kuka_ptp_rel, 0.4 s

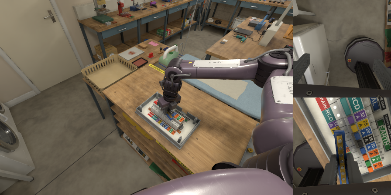R joints 93 54 -111 100 -71 -2 -51, 466 -275 1013, 0 0 -100, 12 -99 0, 15. L joints 4 128 -7 117 -69 32 132, 367 431 1220, 0 0 -100, 22 -98 0, 110. Torso joints 888. Base. Head -21 49. Camera 127 -27 1596, 62 -23 -75, -35 -94 0

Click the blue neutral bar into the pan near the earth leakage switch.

R: PTP_REL {A1 -0.86, A2 -10.54, A3 -2.34, A4 -28.60, A5 1.62, A6 9.82, A7 -27.63}
R: GRIP(0.0)
L: PTP_REL {A1 0.49, A2 -0.05, A3 -0.35, A4 0.20, A5 -0.07, A6 -0.04, A7 -0.08}
